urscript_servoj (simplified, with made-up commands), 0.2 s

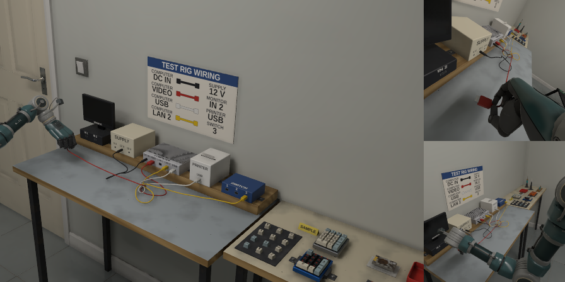R joints 11 9 59 96 -43 -98 87, 218 -600 66, 8 -16 -98, -89 -45 0, 0, tips 17 38 107, 19 52 109, 7 44 67, -10 42 59, -22 40 54. Torso joints 814. Base. Camera -1585 -35 903, 74 -54 -39, -57 -82 5
servoj([0.1969, 0.1606, 1.0264, 1.6732, -0.7513, -1.7175, 1.5129])
rq_move(255)
set_thumb([0.017, 0.038, 0.107])
set_index([0.019, 0.052, 0.109])
set_middle([0.007, 0.044, 0.067])
set_ring([-0.010, 0.042, 0.059])
set_little([-0.022, 0.040, 0.054])
set_torso([0.814])
set_base([0.000, 0.000, 0.0000])

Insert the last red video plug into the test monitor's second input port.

servoj([0.2480, 0.1930, 1.0357, 1.5697, -0.7926, -1.7232, 1.6003])
rq_move(253)
set_thumb([0.019, 0.050, 0.100])
set_index([0.022, 0.040, 0.101])
set_middle([0.006, 0.044, 0.066])
set_ring([-0.010, 0.042, 0.060])
set_base([0.000, 0.000, 0.0001])
